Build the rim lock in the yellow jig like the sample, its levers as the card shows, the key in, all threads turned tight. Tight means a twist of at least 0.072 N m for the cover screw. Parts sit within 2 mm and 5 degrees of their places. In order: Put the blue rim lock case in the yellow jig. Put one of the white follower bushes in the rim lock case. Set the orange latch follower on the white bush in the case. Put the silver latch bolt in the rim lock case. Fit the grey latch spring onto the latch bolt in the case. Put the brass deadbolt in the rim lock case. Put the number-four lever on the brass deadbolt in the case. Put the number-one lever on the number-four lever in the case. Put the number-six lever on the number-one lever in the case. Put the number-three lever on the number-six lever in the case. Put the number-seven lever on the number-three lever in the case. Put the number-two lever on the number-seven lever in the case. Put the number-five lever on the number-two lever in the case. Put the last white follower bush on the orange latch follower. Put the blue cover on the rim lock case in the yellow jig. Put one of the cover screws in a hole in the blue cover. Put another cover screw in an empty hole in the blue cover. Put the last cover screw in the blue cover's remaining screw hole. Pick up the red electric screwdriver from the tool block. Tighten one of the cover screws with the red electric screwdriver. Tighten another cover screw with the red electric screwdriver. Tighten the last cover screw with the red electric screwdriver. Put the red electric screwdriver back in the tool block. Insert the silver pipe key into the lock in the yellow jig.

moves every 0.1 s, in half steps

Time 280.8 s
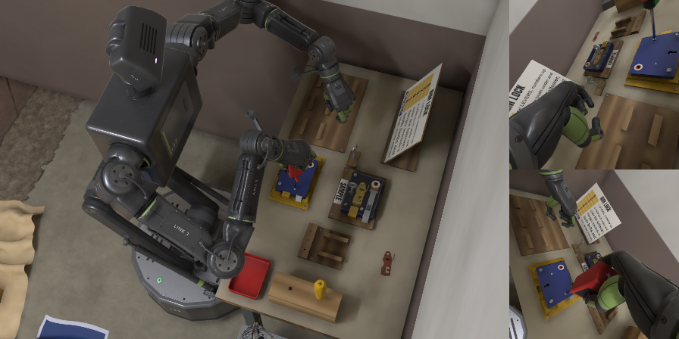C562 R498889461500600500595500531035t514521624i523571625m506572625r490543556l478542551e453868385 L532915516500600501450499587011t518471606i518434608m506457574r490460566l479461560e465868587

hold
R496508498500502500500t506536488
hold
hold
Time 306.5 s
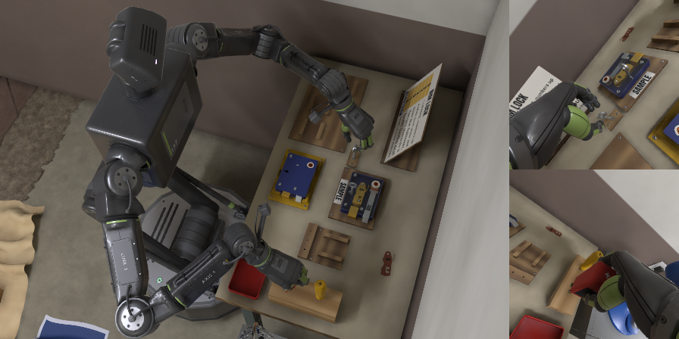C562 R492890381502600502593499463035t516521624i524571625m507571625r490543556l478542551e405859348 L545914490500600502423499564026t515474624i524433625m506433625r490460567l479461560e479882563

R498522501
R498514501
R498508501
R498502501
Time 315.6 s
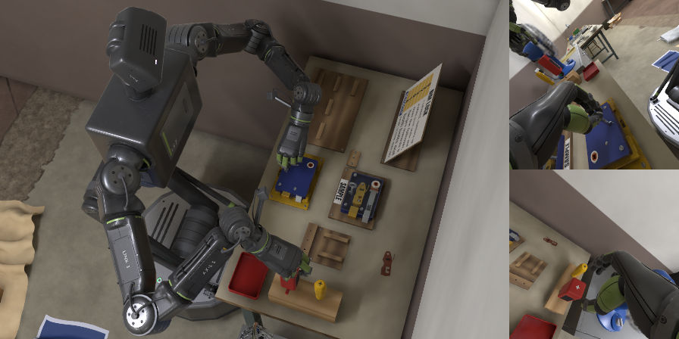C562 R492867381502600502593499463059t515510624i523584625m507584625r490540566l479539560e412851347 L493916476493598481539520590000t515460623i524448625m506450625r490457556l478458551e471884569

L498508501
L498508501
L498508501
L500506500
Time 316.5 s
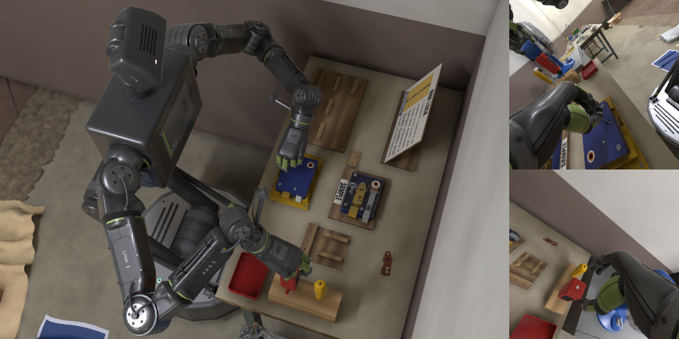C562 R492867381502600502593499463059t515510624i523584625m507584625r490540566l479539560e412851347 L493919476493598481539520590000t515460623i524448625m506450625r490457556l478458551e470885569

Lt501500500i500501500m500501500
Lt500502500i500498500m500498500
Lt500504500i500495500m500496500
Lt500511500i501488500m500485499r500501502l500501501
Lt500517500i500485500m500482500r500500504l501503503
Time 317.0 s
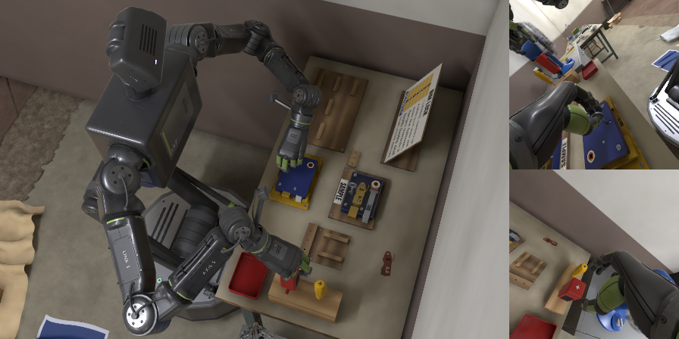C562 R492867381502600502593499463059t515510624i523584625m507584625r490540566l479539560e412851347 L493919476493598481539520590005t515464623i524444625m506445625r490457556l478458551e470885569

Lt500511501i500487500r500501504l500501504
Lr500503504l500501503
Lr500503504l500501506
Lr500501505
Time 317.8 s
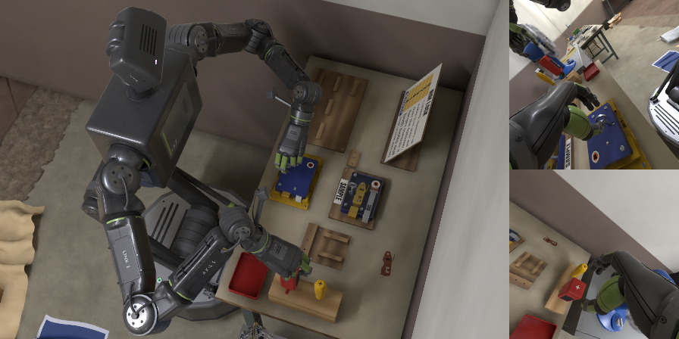C562 R492867381502600502593499463059t515510624i523584625m507584625r490540566l479539560e412851347 L493914477493598481539520590030t515476624i524431625m506431625r490460565l478461559e472883570

L507442520
L510438526
L510444526
L507458520
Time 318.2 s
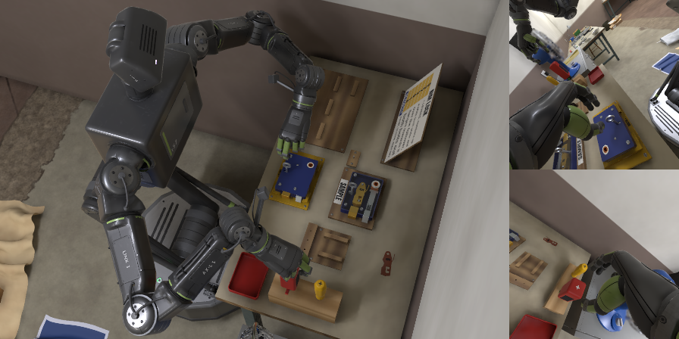C562 R492867381502600502593499463059t515510624i523584625m507584625r490540566l479539560e412851347 L495901481493598481539520590030t515476624i524431625m506431625r490460566l478461559e474877573

L503476513
L501488504
hold
hold
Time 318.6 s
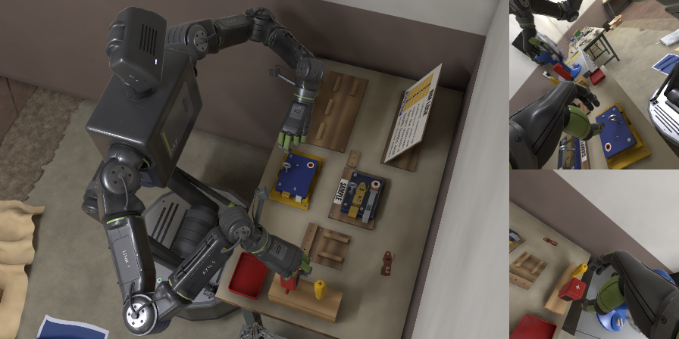C562 R492867381502600502593499463059t515510624i523584625m507584625r490540566l479539560e412851347 L496898483493598481539520590030t515476624i524431625m506431625r490460566l478461559e475876574

hold
hold
hold
hold
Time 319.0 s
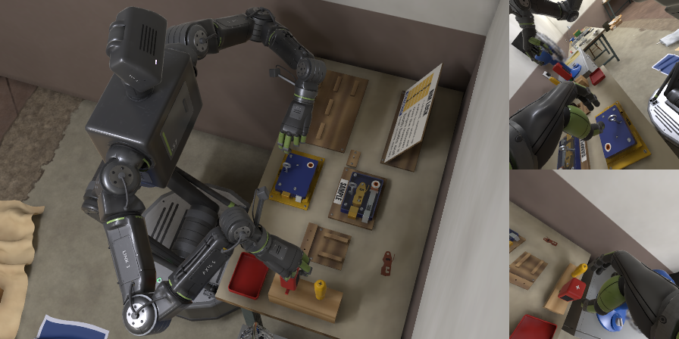C562 R492867381502600502593499463059t515510624i523584625m507584625r490540566l479539560e412851347 L496898483493598481539520590030t515476624i524431625m506431625r490460566l478461559e475876574

hold
hold
hold
hold
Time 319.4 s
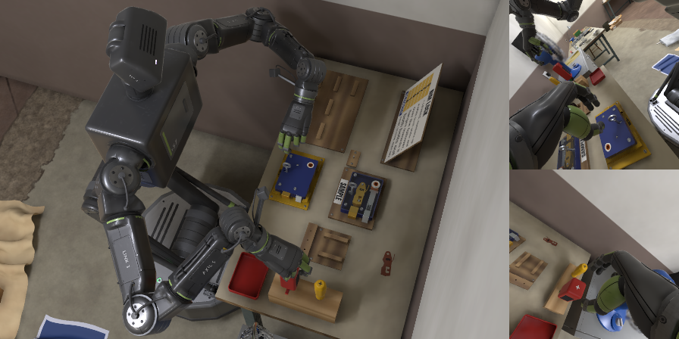C562 R492867381502600502593499463059t515510624i523584625m507584625r490540566l479539560e412851347 L496898483493598481539520590030t515476624i524431625m506431625r490460566l478461559e475876574

done
